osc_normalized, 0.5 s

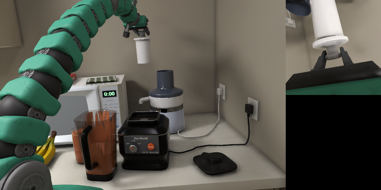R 831 -326 527, 79 -37 -49, 43 90 0, 43. Camera -404 -291 477, 98 -1 -22, -2 -100 -7

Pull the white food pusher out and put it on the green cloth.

[-0.035, 0.691, 0.041, 0.001, 0.009, -0.109, 0.41]
